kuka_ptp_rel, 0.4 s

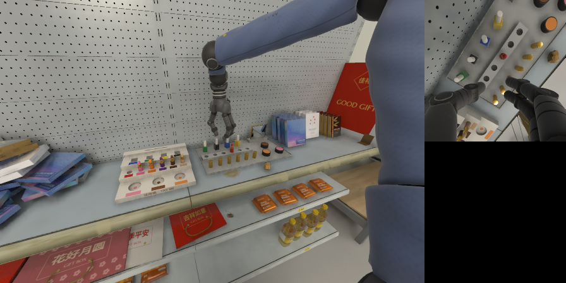R joints 143 30 -138 102 -71 41 -65, 744 -276 147, -5 -6 -100, -84 -54 7, 39, tips 0 -31 177, 15 30 178, -15 29 178. Torso joints 527. Base. Head -18 28. Camera 142 -34 450, 84 -27 -47, -31 -95 0

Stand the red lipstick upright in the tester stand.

PTP_REL {A1 -0.90, A2 3.80, A3 -2.65, A4 -0.51, A5 -0.13, A6 -2.52, A7 -2.68}
